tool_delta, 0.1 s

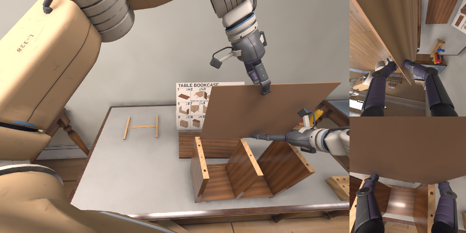R 365 404 323, -12 70 70, 99 0 16, 126, tips 0 -74 146, 0 74 146. L 231 205 318, 54 82 -18, 7 16 98, 0, tips 0 -2 142, 0 -14 144. Base. Head 28 44. Camera 701, 0 70 72, 100 0 0

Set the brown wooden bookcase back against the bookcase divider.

R500498498500500500500t500500500i500500500 L500500500500500500500t500473479i500546463 B500500500
